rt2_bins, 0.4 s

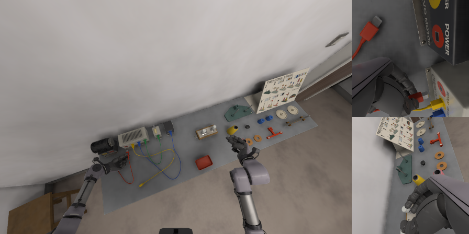R 392 -307 286, 73 53 -43, 27 -80 -53, 22, tips 15 28 124, 22 66 125, 5 65 125, -11 40 66, -27 38 59. L 329 357 49, 66 -74 -14, 11 -9 99, 6, tips 15 -36 124, 21 -56 126, 5 -57 125, -12 -43 56, -28 -40 50. Base. Head 0 65. Camera 221 0 938, 42 0 -91, 0 -100 0

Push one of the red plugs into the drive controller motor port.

0 128 128 128 128 128 128 197 128 128 128 128 128 128 128 128 128 128 128 128 128 128 128 129 128 128 127 127 128 255 127 137 134 129 124 130 128 124 130 128 128 128 128 128 128 128 128 128 128 128
